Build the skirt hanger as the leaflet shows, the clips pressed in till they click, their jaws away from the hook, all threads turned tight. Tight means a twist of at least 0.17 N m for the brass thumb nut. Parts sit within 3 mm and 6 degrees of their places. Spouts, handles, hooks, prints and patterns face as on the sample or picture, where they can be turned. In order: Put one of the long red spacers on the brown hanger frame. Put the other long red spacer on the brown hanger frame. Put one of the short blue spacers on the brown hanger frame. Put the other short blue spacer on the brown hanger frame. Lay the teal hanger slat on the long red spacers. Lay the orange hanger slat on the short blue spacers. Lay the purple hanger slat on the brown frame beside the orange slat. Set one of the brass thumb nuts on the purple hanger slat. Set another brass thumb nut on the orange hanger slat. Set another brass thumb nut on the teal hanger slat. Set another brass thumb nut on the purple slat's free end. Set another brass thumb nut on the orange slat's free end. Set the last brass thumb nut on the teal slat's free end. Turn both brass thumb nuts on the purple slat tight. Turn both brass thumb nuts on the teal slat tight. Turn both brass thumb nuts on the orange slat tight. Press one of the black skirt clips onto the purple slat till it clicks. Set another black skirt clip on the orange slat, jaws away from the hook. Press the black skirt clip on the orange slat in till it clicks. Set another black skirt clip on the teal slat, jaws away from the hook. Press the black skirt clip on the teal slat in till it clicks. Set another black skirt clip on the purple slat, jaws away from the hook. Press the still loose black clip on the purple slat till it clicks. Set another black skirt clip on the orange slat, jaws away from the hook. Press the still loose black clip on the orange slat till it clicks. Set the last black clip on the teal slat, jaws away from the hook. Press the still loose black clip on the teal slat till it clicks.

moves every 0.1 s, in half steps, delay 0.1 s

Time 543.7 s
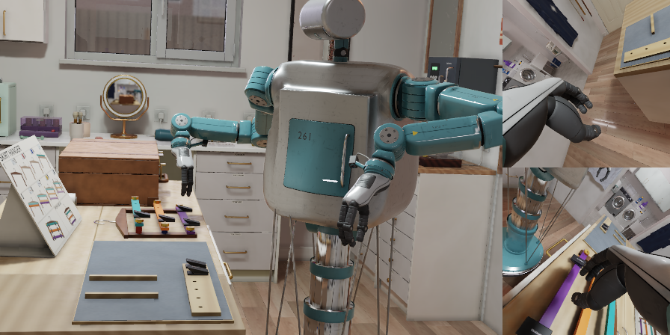C509 R453605790498600500518500402035t515522624i524572625m506572625e516558819 L559588603500600500559500581034t515478624i523428625m507428625e645524619

R515500387500500504500
R515500387500502504500
R515500387497502503500
R514500388497500503500
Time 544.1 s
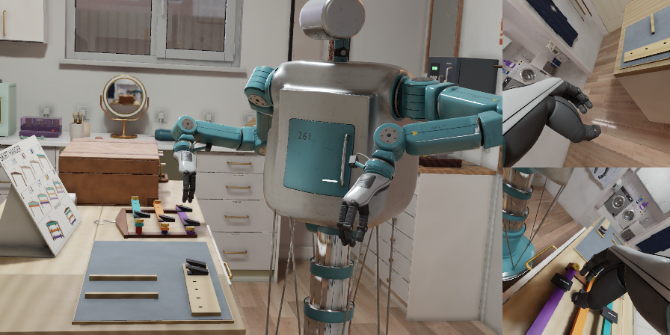C509 R457605767495600500518501402035t515522624i524572625m506572625e516564815 L559588603500600500559500581034t515478624i523428625m507428625e645524619

R514500388497500503500
R515500387498500505500
R515498387e464542460
R516498389497500503500
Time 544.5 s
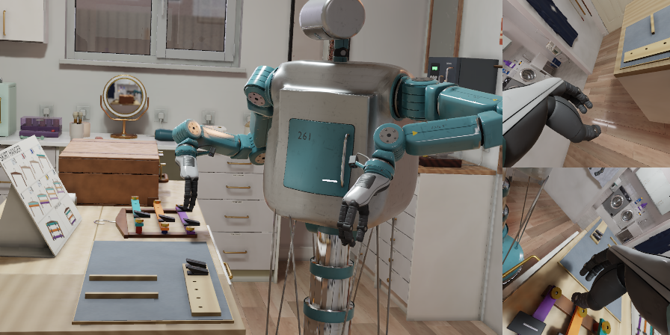C509 R460605743492600499517500402035t515522624i524572625m506572625e510570810 L559588603500600500559500581034t515478624i523428625m507428625e645524619

R516500389497500503500
R515500387500500504500
R515500387500502504500e452544424
R515498387e461544414
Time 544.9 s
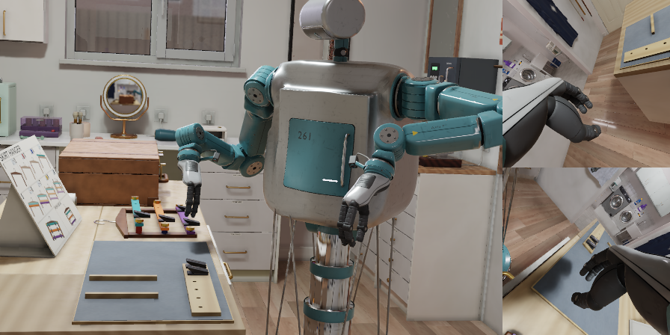C509 R463605720490599498517500402035t515522624i524572625m506572625e500579798 L559588603500600500559500581034t515478624i523428625m507428625e645524619

R515498387497500503500e466538408
R516500389e470532404
R516500389497500503500e477528400
R515500387498500505500e483522397
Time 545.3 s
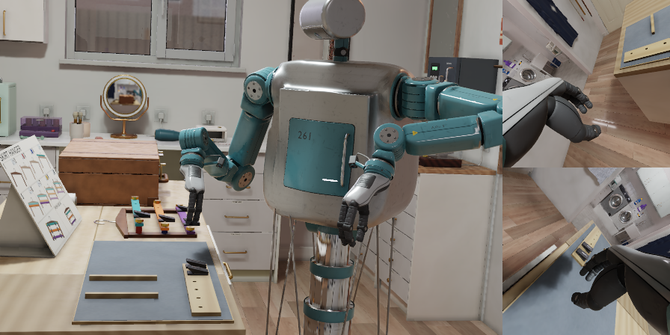C509 R466605697487599498517500401035t515522624i524572625m506572625e492587779 L559588603500600500559500581034t515478624i523428625m507428625e645524619

R515500387e489514397
R516500389499500503500
R516500389498500505500
R517500391e478490414
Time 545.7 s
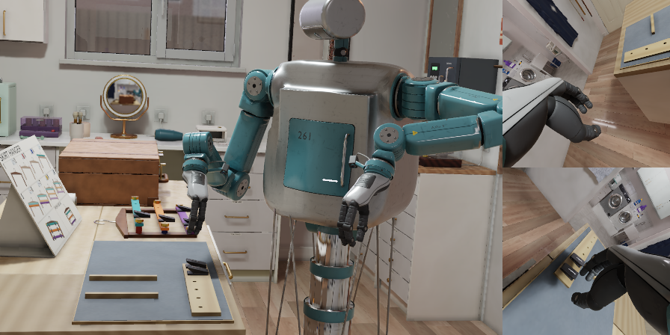C509 R469605673484599497516500401035t515522624i524572625m506572625e489590757 L559588603500600500559500581034t515478624i523428625m507428625e645524619

R515500404499500503500e470484430
R511504421499502503500e465480447
R507516444e480486469
R503528467498500501500e488492490
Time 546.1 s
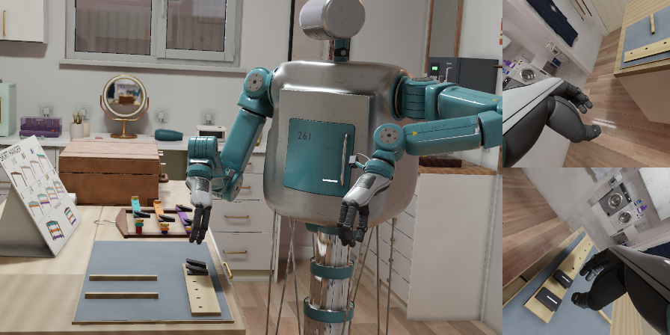C509 R472605655482598497516500401035t515522624i524572625m506572625e484587741 L559588603500600500559500581034t515478624i523428625m507428625e645524619

R501530485e495498504
R500524496
R501514502
R501506502
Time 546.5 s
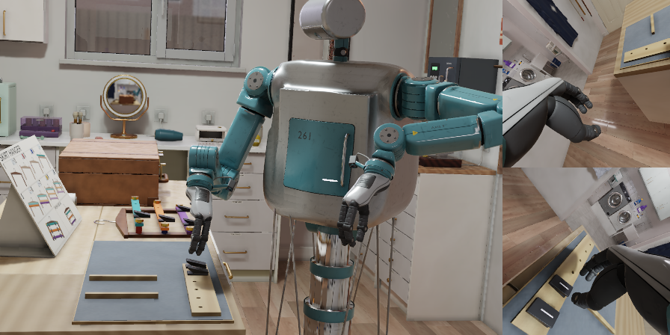C509 R472610648481598497516500401035t515522624i524572625m506572625e483586740 L559588603500600500559500581034t515478624i523428625m507428625e645524619

hold
hold
R500508500
R500516500
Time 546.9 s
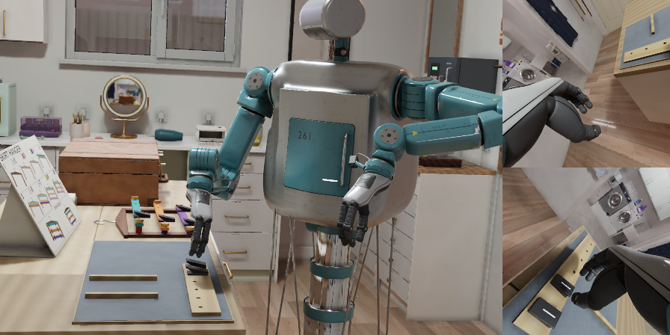C509 R473611648481598497516500401035t515522624i524572625m506572625e483586740 L559588603500600500559500581034t515478624i523428625m507428625e645524619

R501530497500502500500
R501538497
R502538499
R502530499
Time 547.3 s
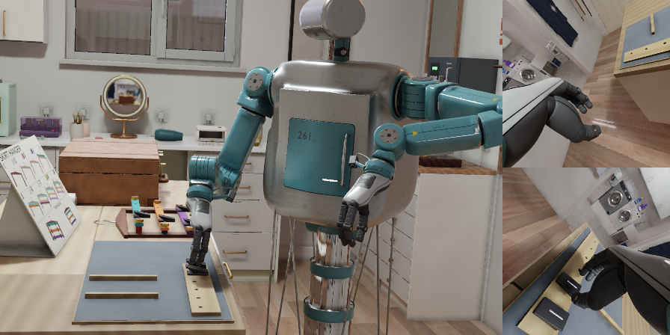C509 R473617648481598497515500401035t515522624i524572625m506572625e484587741 L559588603500600500559500581034t515478624i523428625m507428625e645524619

R500524500
R500518500
R500512500
hold
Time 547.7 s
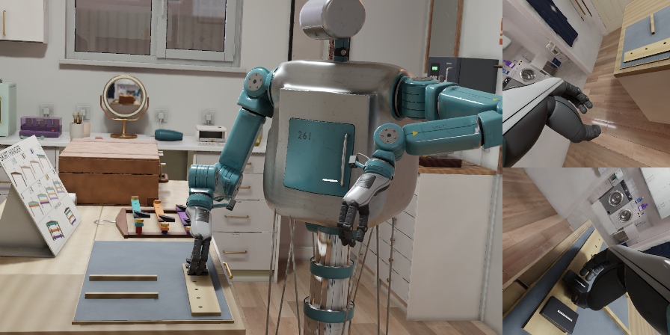C509 R473622648481598497515500401035t515522624i524572625m506572625e485588742 L559588603500600500559500581034t515478624i523428625m507428625e645524619

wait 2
Rt500505500i500495500m500495500
Rt500510500i500490500
Rt500504500i500495500m500495500
Rt500504500i500495500m500495500
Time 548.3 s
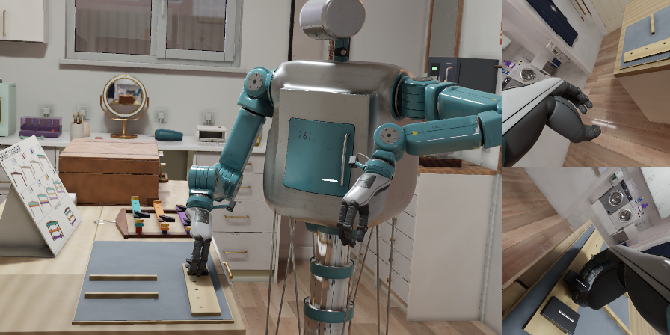C509 R473623648481598497515500401030t515524624i524569625m506569625e485588742 L559588603500600500559500581034t515478624i523428625m507428625e645524619

Rt500499500i500499500m500498500
Rt500505499i499497499m500499499
Rt501511497i499495498m500497498
Rt501515496i499494498m500495498
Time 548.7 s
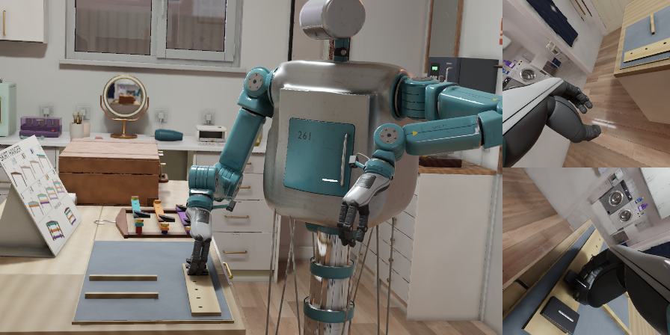C509 R473623648481598497515500401022t515528624i524564625m506565625e485588742 L559588603500600500559500581034t515478624i523428625m507428625e645524619

R500498500
R500492500i499493498m500495498
R500484500m500494498
R500474500
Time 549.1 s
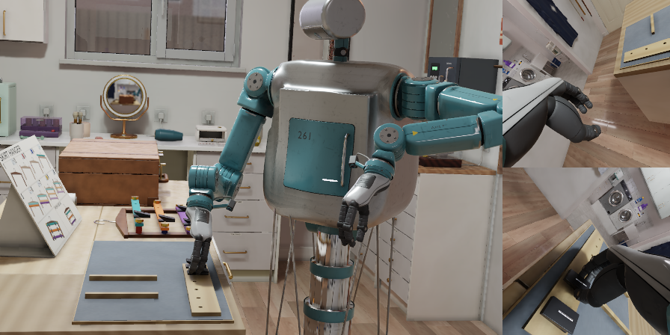C509 R473622648481598497515500401019t515530624i524564625m506565625e485588742 L559588603500600500559500581034t515478624i523428625m507428625e645524619

R500468500
R500464500
R500470500
R500478500
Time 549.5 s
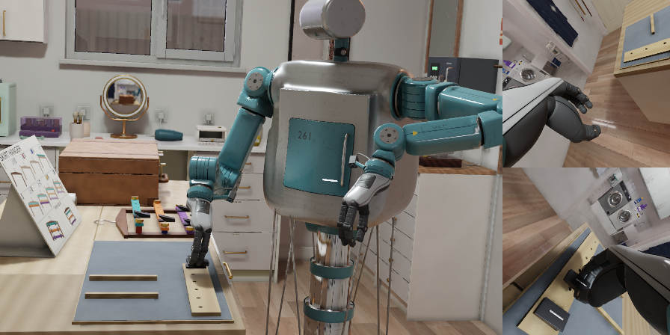C509 R473616648481598497515500401019t515530624i524564625m507565625e484587741 L559588603500600500559500581034t515478624i523428625m507428625e645524619

R500488500
hold
hold
hold
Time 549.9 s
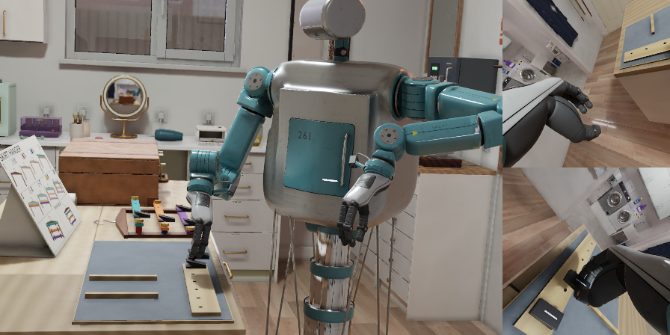C509 R473613648481598497515500401019t515530624i524564625m507565625e483587740 L559588603500600500559500581034t515478624i523428625m507428625e645524619

R500492500
R501480502
R497468510
R494462519
R489470540
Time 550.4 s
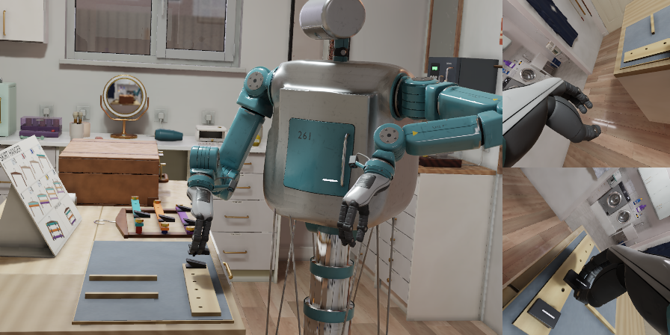C509 R473609649481598497515500401019t515530624i524564625m507565625e482586740 L559588603500600500559500581034t515478624i523428625m507428625e645524619

R485484561
R479496585
R473498600e493502596
R472502609500500500500
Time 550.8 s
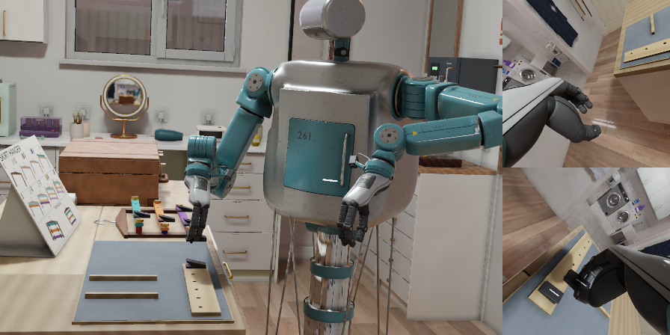C509 R470605660481598496515499401019t515530624i524564625m507565625e479586750 L559588603500600500559500581034t515478624i523428625m507428625e645524619

R472502609
R471502609500500500500
R471500611
R471502611e514460617
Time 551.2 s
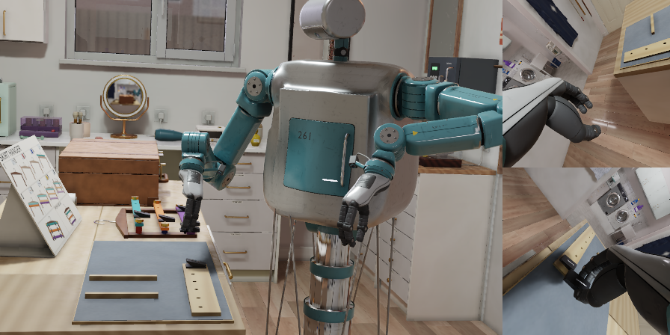C509 R464605680481598496515499401019t515530624i524564625m507565625e479583774 L559588603500600500559500581034t515478624i523428625m507428625e645524619

R473502610500500500500e525454612
R473502610e534448607
R471500611e541444598
R471502611
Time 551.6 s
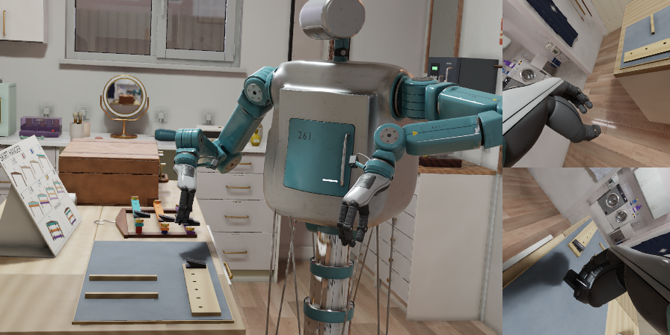C509 R458605706481598495515498401019t515530624i524564625m507565625e483574798 L559588603500600500559500581034t515478624i523428625m507428625e645524619

R471502611t503513496m499495498
R471502611500502500500
R469502612
R469502612e560468535
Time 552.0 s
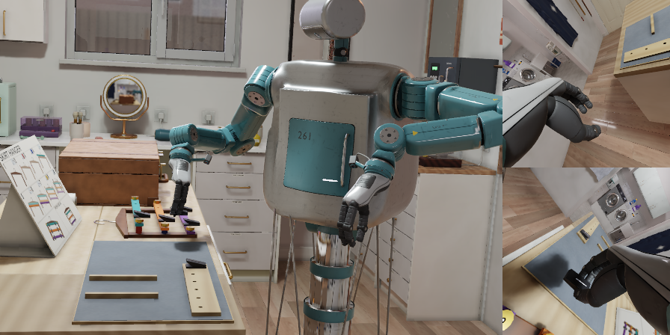C509 R453605727481598495515498401019t515530624i524564625m506565625e494562814 L559588603500600500559500581034t515478624i523428625m507428625e645524619

R471502609501500502500e561494514
R471502609e557514498
R473502610t501512496e543514495
R473502610e527504498
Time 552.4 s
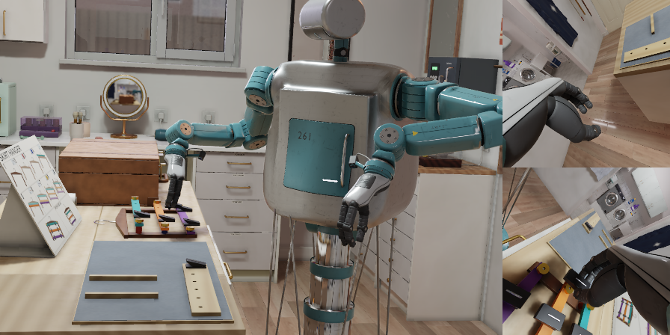C509 R446605753480598494515497401019t516530624i524564625m506565625e507559818 L559588603500600500559500581034t515478624i523428625m507428625e645524619

R471502611e512508493
R471502611500500500500e500504496
R472502609
R472502609
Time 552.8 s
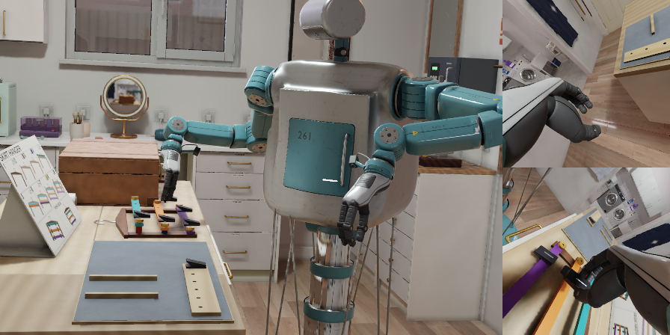C509 R440605773480598494515497401019t516530624i524564625m506564625e511560817 L559588603500600500559500581034t515478624i523428625m507428625e645524619

R472502607
R473502600
R477502588
R484508566t500512497
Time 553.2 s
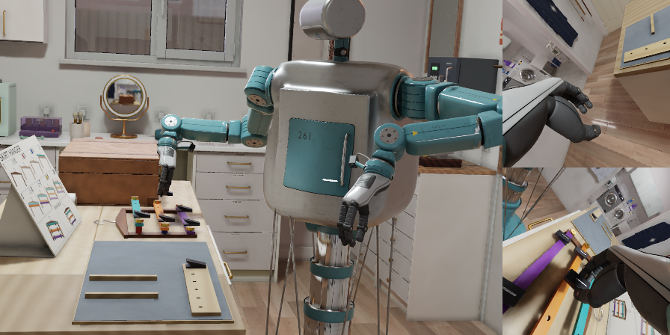C509 R434606798480598493515496401019t516530623i524564625m506564625e506557820 L559588603500600500559500581034t515478624i523428625m507428625e645524619

R489514545
R493518522500500500500
R496518508
R498514501
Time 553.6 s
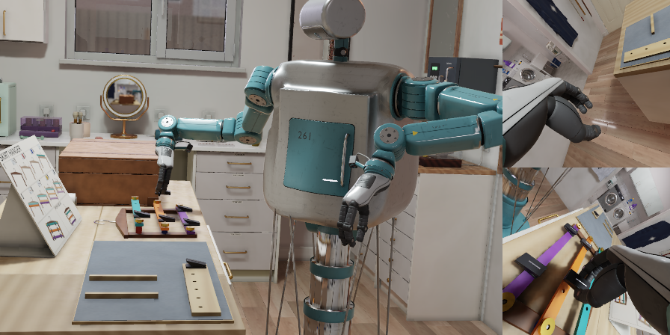C509 R431608808480598493515496401019t515530624i524564625m506565625e501555820 L559588603500600500559500581034t515478624i523428625m507428625e645524619

R500506500502500499500
hold
hold
hold
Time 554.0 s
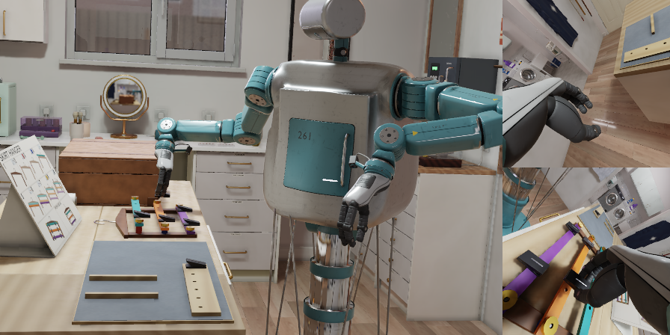C509 R431610808481598493515496401019t515530624i524564625m506565625e501556820 L559588603500600500559500581034t515478624i523428625m507428625e645524619

R500506500
R500514500499498498500
R499524498
R497530499499496496500
R497526499
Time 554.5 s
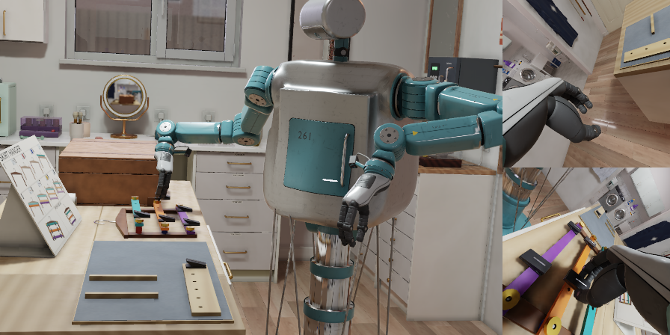C509 R431612808481598493516496401019t515530624i524564625m506565625e500556819 L559588603500600500559500581034t515478624i523428625m507428625e645524619

R497518499
R500512500
R500512500
R500510500500498500500
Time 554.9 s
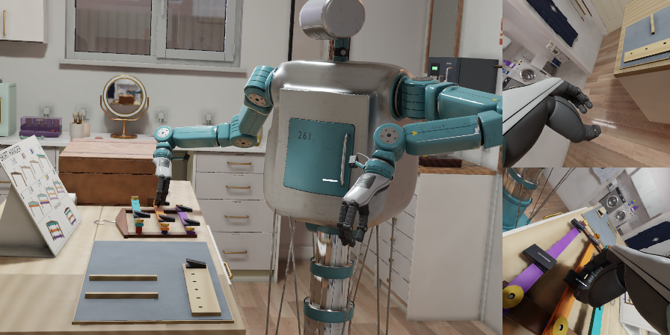C509 R431617808483598492517495402019t515530624i524564625m506565625e497558818 L559588603500600500559500581034t515478624i523428625m507428625e645524619

R500508500
hold
R500502500
hold
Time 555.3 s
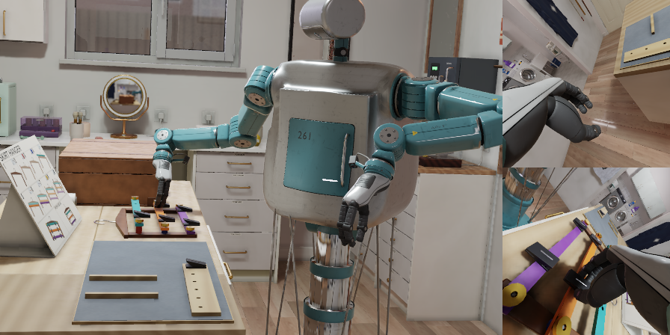C509 R431618808483598492518495402019t515530624i524564625m506564625e497558817 L559588603500600500559500581034t515478624i523428625m507428625e645524619

hold
hold
R500502500t500506498i500497499m500498499
Rt499500500i500499500m500499500
Rt500499500i500501500m500501500
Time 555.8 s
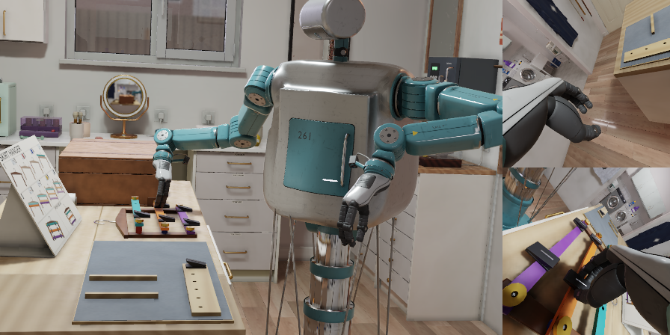C509 R431619808483598492518495402020t515529624i524564625m506565625e497558817 L559588603500600500559500581034t515478624i523428625m507428625e645524619

Rt500498500i500502500m500502500
R500494500i500503500m500503500
R500484500t500498500i500503500m500503500
R501474497t501495500i500505500m500504500
